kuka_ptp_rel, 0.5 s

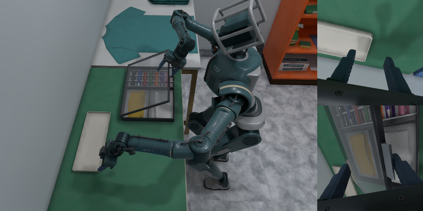R joints 102 23 -78 127 79 -100 6, 375 -28 183, 50 6 -86, -86 -9 -51, 72. L joints 101 67 -105 73 89 -55 13, 597 512 88, 53 5 -85, -10 99 -1, 50. Torso joints 263. Base. Camera 270 1069 1148, 9 -66 -75, -99 -13 0

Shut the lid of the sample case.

R: PTP_REL {A1 -5.11, A2 -0.72, A3 -7.97, A4 6.82, A5 -7.93, A6 2.64, A7 8.09}
R: GRIP(72.2)
L: PTP_REL {A1 0.20, A2 -0.01, A3 0.07, A4 -0.02, A5 0.02, A6 -0.26, A7 -0.04}
SET_torso({t1 -1.9})
